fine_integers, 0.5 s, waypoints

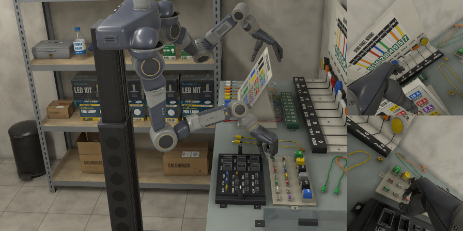R 509 -85 56, 3 -1 -100, 100 -9 3, 6, tips 15 32 125, 16 62 126, 6 45 71, -10 41 64, -22 40 57. L 510 302 322, 0 0 -100, -100 0 0, 96, tips 15 12 123, 21 -106 124, 4 -106 125, -13 -107 122, -28 -104 102. Base. Camera 406 -1758 1035, -14 89 -43, 99 13 -5
50946,-8514,5593,23022,21026,255,601,1531,3232,12465,1550,6161,12558,587,4504,7141,-1022,4091,6405,-2187,3955,5705,51005,30224,32243,22204,-22195,-14,9600,1506,1200,12308,2109,-10566,12423,399,-10620,12530,-1253,-10690,12154,-2814,-10437,10222,0,0,0

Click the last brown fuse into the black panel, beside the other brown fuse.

57520,-3122,3791,22905,21459,-67,579,1518,3245,12465,1529,6153,12552,603,4391,7305,-1020,4005,6622,-2087,3955,5905,50997,30253,32230,22195,-22190,-20,9600,1506,1200,12308,2109,-10567,12423,399,-10620,12530,-1253,-10690,12154,-2814,-10437,10222,18,5,2
